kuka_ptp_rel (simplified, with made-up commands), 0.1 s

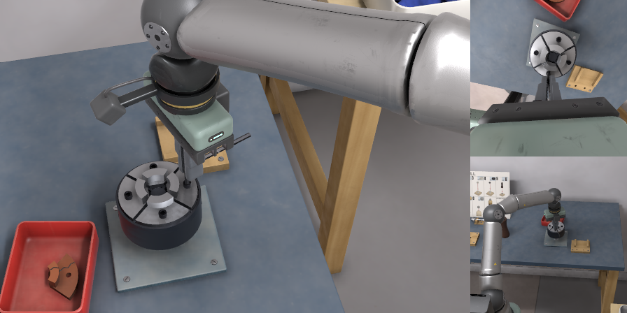R joints -8 42 -56 81 35 74 110, 561 -252 139, 0 -2 -100, 35 -94 2, 4. Torso joints 469. Camera 638 256 768, -16 -62 -77, -97 24 1

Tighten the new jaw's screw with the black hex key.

PTP_REL {A1 -0.04, A2 0.17, A3 -0.22, A4 -0.10, A5 0.19, A6 0.17, A7 1.29}
GRIP(0.0)
